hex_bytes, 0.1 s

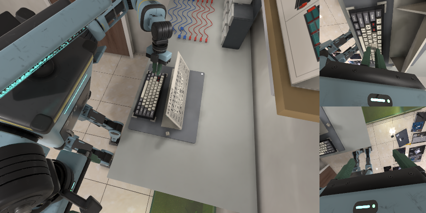R -188 435 17, 0 100 0, -24 0 -97, 110. L -26 643 546, -14 97 -22, 84 -1 -55, 14. Base. Camera 770, -1 88 47, 100 1 0

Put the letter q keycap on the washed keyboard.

8008008008008008000008867F28747C87F170EEB0800800800
